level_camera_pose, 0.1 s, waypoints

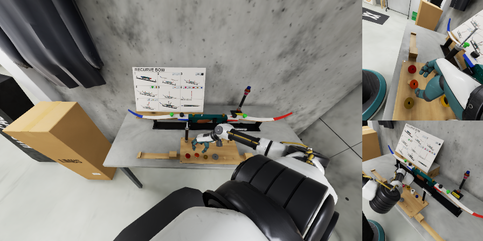R 112 696 390, -16 96 -24, -92 -6 40, 41, tips 15 19 124, 24 75 125, 6 75 125, -10 40 66, -21 39 59. Base. Head -34 47. Camera 756, 0 73 68, 100 0 0
R528674348484596476408494540041t500500500i500500500m500500500r500500500l500500500 B500500500 E500500

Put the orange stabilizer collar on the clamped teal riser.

R528677348484596477409495541040t500501500 B500500499 E501500
